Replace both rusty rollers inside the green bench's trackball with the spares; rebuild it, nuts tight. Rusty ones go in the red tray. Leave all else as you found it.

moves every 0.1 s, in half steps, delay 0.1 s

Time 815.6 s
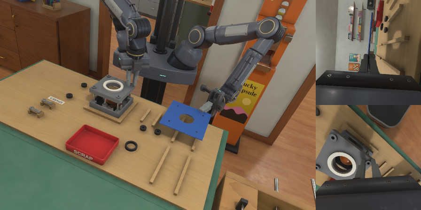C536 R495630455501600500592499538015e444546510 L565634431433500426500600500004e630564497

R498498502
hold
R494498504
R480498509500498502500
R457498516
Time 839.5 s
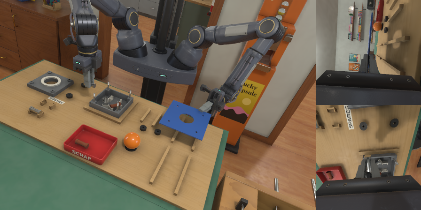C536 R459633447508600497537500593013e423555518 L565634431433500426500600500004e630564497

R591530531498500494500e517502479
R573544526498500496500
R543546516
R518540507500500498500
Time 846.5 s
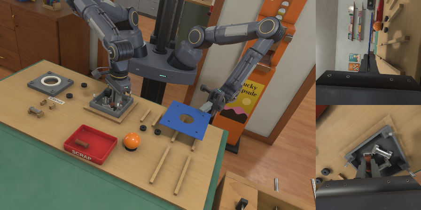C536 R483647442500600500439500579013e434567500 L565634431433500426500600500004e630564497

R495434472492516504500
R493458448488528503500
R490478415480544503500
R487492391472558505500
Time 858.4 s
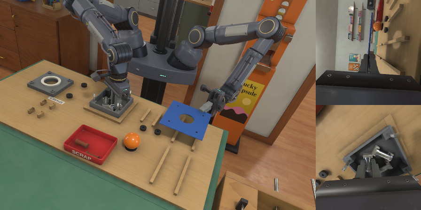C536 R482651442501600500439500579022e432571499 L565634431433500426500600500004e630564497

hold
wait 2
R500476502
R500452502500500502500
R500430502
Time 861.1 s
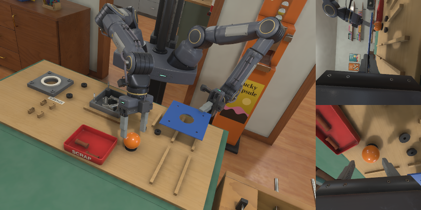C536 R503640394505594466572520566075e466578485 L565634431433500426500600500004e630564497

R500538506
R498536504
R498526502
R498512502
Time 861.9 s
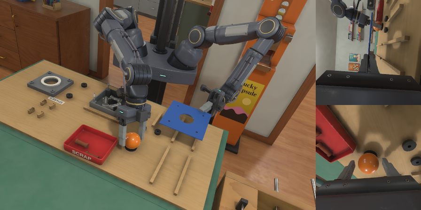C536 R503649394505594466572520567075e465582484 L565634431433500426500600500004e630564497

R500498502500500500460
R498498502500500500460
R498498502500500500460
R498498502500500500490
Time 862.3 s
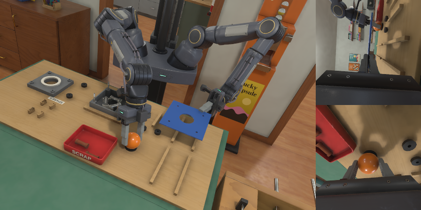C536 R503649394505594466572520567056e466582484 L565634431433500426500600500004e630564497

R498498504500500500490
R498498504500500500490
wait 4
R498480504
R496458506500502498500
R491436518502506498500e485474511
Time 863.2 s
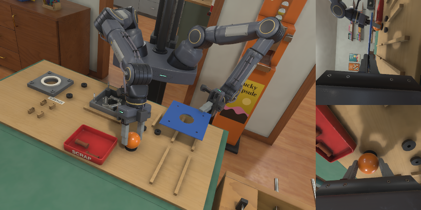C536 R503648395505594467572520567056e466581484 L565634431433500426500600500004e630564497

R484424537506510496500e475456517
R473430559510516497500e461446524
R464446576514522495500e450444532
R460468586518526495500e448450535
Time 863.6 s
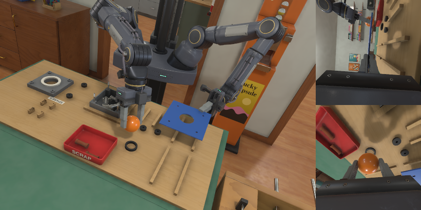C536 R500633402505595470577515561056e459571488 L565634431433500426500600500004e630564497

R455482594520530495500e446454537
R455492596520532497500e448460539
R455498596518532497500
R455504598518532499500
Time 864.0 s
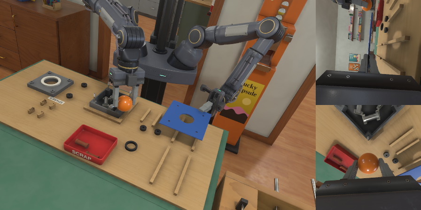C536 R491629421503598482589506545056e447561497 L565634431433500426500600500004e630564497

R455510596520530499500
R459518590518528501500
R464526578516524501500
R477530551510516501500
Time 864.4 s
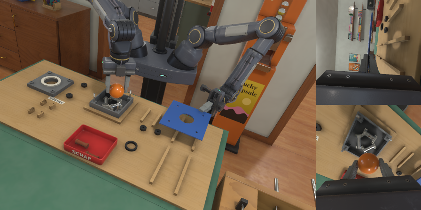C536 R482631441500600495597501524056e439553507 L565634431433500426500600500004e630564497

R489528521504508500500e488512499
R496516508
hold
hold
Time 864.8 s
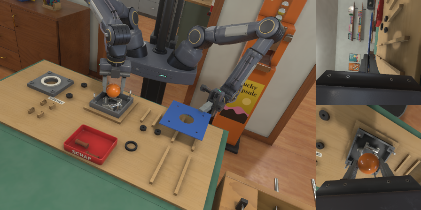C536 R479637448500600500599500516056e436553509 L565634431433500426500600500004e630564497

hold
R500512502
R500526504
R500532504
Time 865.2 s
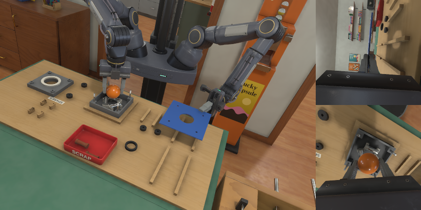C536 R479639448500600500599500516056e436554508 L565634431433500426500600500004e630564497

R500530502
R500520502
R500510504500500500519
R498504502
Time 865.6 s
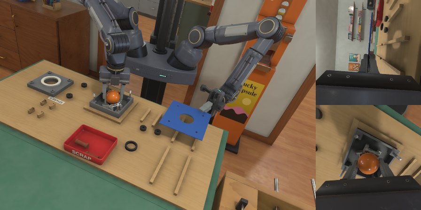C536 R479645448500600500599500516056e435556507 L565634431433500426500600500004e630564497

hold
hold
hold
hold
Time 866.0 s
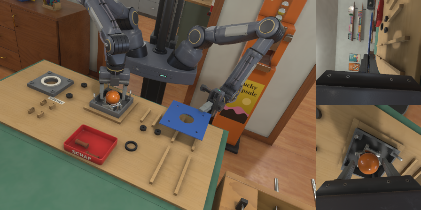C536 R479645448500600500599500516075e435556506 L565634431433500426500600500004e630564497

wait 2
R500476504
R500452504
R500438502
R494440506500500500494
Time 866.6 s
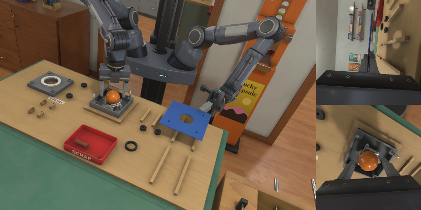C536 R479640448500600500599500516075e436554508 L565634431433500426500600500004e630564497

R473462517500496500500
R446486531502492500483e464490536
R418496548502490498500e449488556
R397500559500488500480e446480575
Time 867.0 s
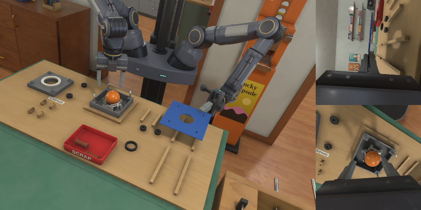C536 R473632451500600500598500519066e432549514 L565634431433500426500600500004e630564497

R387500566500486500500e450478586
R389502565500484500490e460480584
R393510563500486500500e468486577
R397518561500486500493e473492567
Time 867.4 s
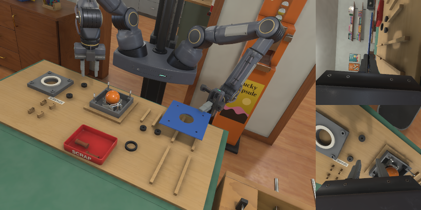C536 R449632465500600500596500530036e422545533 L565634431433500426500600500004e630564497

R413534550500488500500
R430550541500490502500
R461552526
R483546513
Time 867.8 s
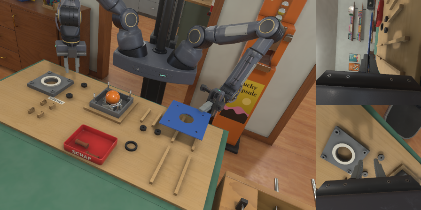C536 R430640476500600500592500538029e416544544 L565634431433500426500600500004e630564497

R496526504500500500500
hold
hold
hold
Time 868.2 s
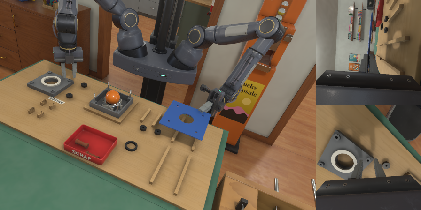C536 R428646477500600500592500539029e415547543 L565634431433500426500600500004e630564497

hold
hold
R502498500
hold
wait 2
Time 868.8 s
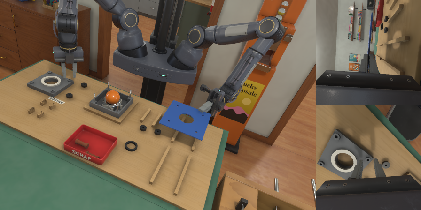C536 R428646477500600500592500539029e415547543 L565634431433500426500600500004e630564497

R500514500500498500500
R500526500
R498520502
R500510504
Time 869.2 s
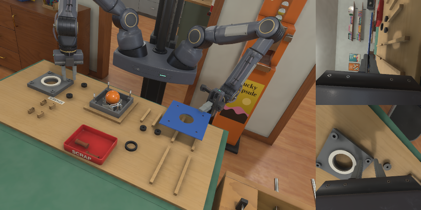C536 R428650477500600500592500540029e414548541 L565634431433500426500600500004e630564497

R500504502
hold
hold
R500498502500500500471
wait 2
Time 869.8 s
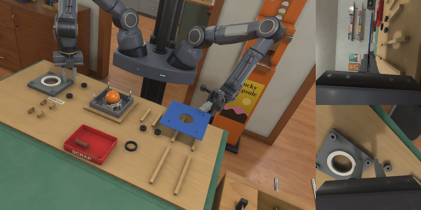C536 R428651477500600500592500540029e413549541 L565634431433500426500600500004e630564497

hold
hold
hold
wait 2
R500480502
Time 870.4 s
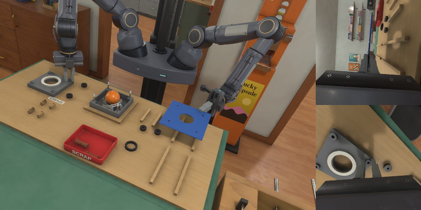C536 R428651477500600500592500540015e413549541 L565634431433500426500600500004e630564497

R504458500
R516436497e515478515
R532422492e521474513
R555426485e526476499
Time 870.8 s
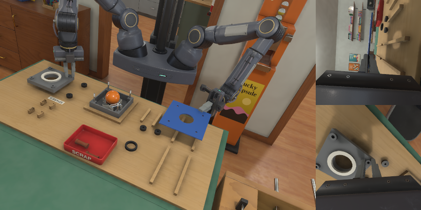C536 R429643476500600500592500540015e416546543 L565634431433500426500600500004e630564497

R573442480e525484481
R583460474e522492467
R589472472e520500455
R593484473e521506447
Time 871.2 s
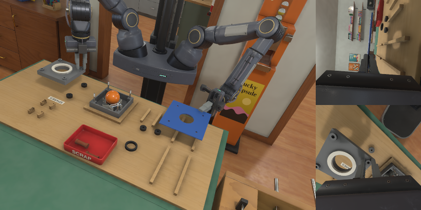C536 R444630471500600500592500540015e421542540 L565634431433500426500600500004e630564497

R596490471e525510441
R598494471e529514437
R597498473e533516436
R593500473e537516436
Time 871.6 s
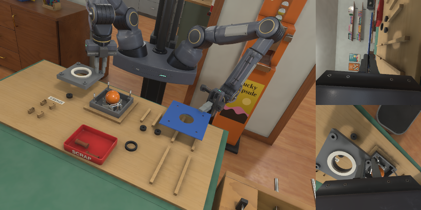C536 R465628465500600500592500540015e426544528 L565634431433500426500600500004e630564497

R595500473e543518434
R591500473
R585502474
R561506483498502500500
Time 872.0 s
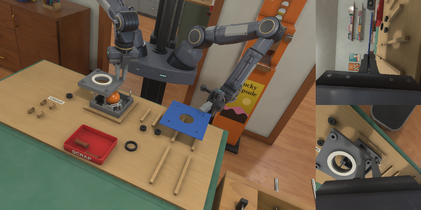C536 R486628458500600500592500540015e436547514 L565634431433500426500600500004e630564497

R537508490
R516504497
hold
hold
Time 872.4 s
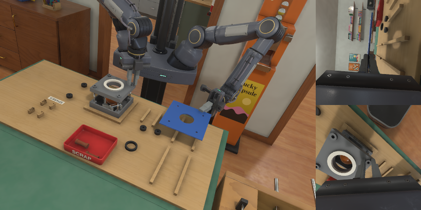C536 R496630455500600500592500539015e442549508 L565634431433500426500600500004e630564497

hold
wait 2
R496498502
hold
hold
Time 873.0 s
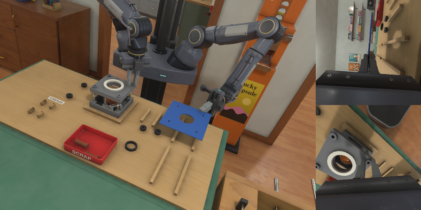C536 R496630455500600500592500539015e442549508 L565634431433500426500600500004e630564497

hold
R498504502
R498510500
R498512500
R498508502
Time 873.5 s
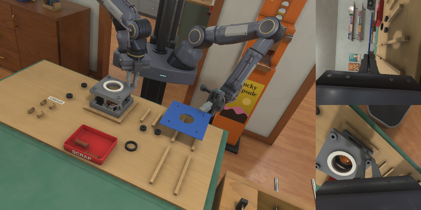C536 R496632455500600500592500539015e442550508 L565634431433500426500600500004e630564497

R498508504
R500510502
hold
R498500502
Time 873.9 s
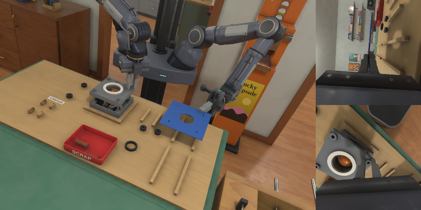C536 R496634455500600500592500539015e442551507 L565634431433500426500600500004e630564497

hold
hold
R498504504
R500510502
R498510502
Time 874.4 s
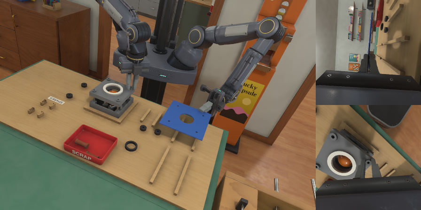C536 R496635455500600500592500539015e442551507 L565634431433500426500600500004e630564497

R498508502
R500504502
R500500500
R500498502
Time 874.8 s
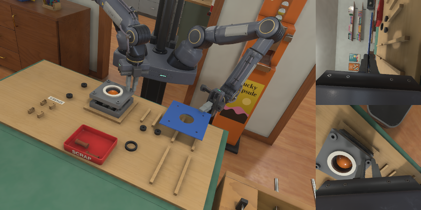C536 R496637455500600500592500539015e442552506 L565634431433500426500600500004e630564497

R500498504
R498496506
R496496506
R494498502
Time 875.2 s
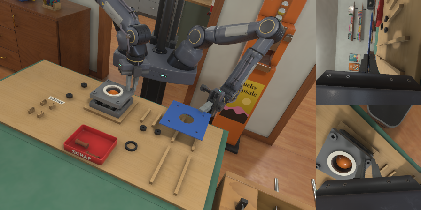C536 R496636455500600500592500539015e442551506 L565634431433500426500600500004e630564497

hold
R496502500
R500504502e498510492
hold
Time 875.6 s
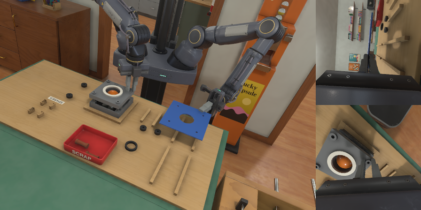C536 R495637455500600500592500539015e442551506 L565634431433500426500600500004e630564497

hold
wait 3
R498504502
R498512502
R500516502
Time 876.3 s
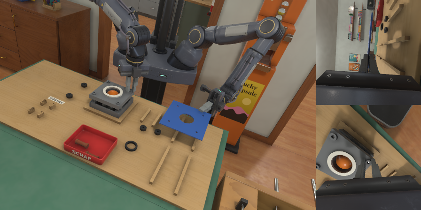C536 R495638455500600500592500539015e441553505 L565634431433500426500600500004e630564497

R500516502
R498512502
R498508502500500500514
R498504502
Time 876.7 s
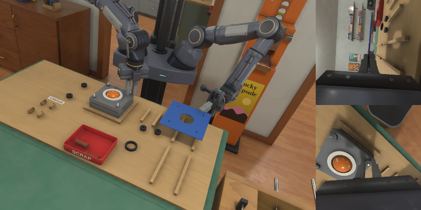C536 R496642455500600500592500539015e441554504 L565634431433500426500600500004e630564497

hold
hold
hold
hold
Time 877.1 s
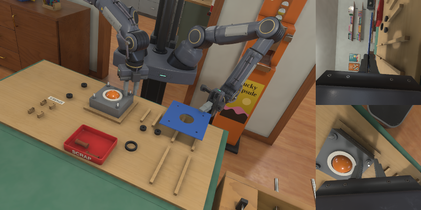C536 R495642455500600500592500539029e441554504 L565634431433500426500600500004e630564497

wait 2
R500476504 L482498509
R498456504 L459498518
R494450502 L432496529
R484460501500502500503 L414498538
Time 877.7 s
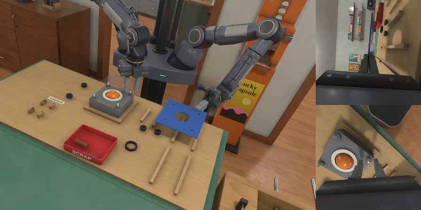C536 R495636455500600500592500539029e441552506 L559634434433500425500600500004e630564496

R454476500500508500500 L406498541500502500500
R420490498500514500505e460496530 L402498541
R390498499500518500500e448500539 L402496541
R374500498500520500508e448498543 L402496541
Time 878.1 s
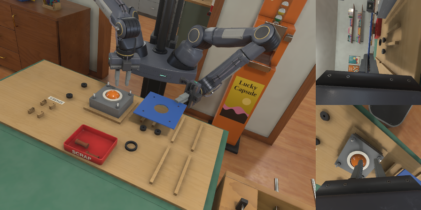C536 R483632454500600500595500532032e437549511 L539634442433500426500600500004e624569487

R370502498500520500500e452500542 L404498541
R370504495500522500503 L404498541
R376512496500520500500 L406498539
R386524496500518500500 L406498541
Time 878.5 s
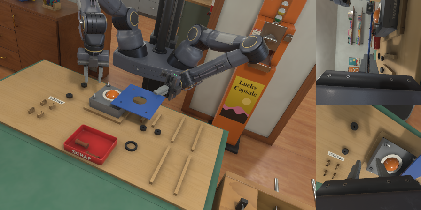C536 R454633453501600500599499516040e426549521 L517634450433500426500600500004e611579475

R406544497500516502500 L408498541e402542457
R426560498500512502500 L410498540
R460558500500506500500e478534491 L430498531
R484550501e485530489 L453498522
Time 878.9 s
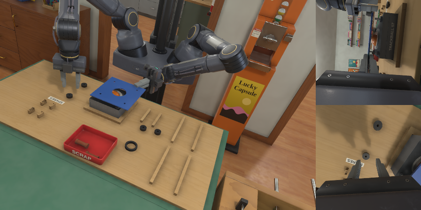C536 R435643452500600500600500506040e420554523 L498634459433500426500600500004e591588466

R498526502e494516492 L477496511
R502506502e500506496
Re500502498
L502498502
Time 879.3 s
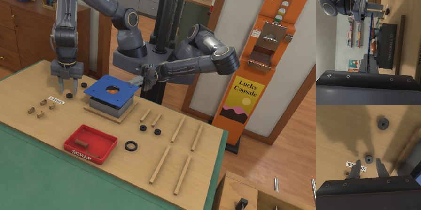C536 R434649452501600500600499506040e418558522 L493634461433500426500600500004e584591464

hold
hold
hold
R504498502 L504498500
R506498500 L506498500
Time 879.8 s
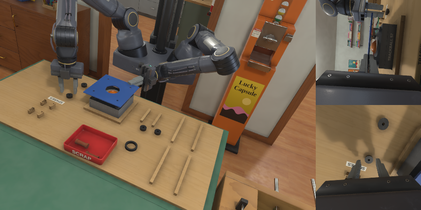C536 R434649452500600500600500506040e418557522 L493634461433500426500600500004e584591464

hold
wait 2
L502500504
L502504504
L500508502
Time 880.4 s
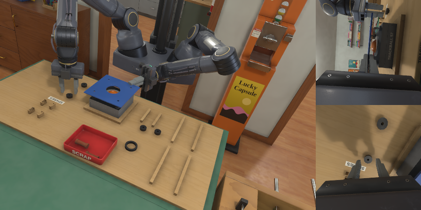C536 R435649452500600500600500506040e418557522 L493635461433500426500600500004e584591464

L500508502
L502510502
L502510502
hold
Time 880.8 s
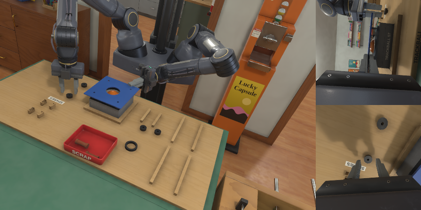C536 R435649452500600500600500506040e418557522 L493637461433500426500600500004e583594464

hold
hold
L502504502
L502510502
L502512502
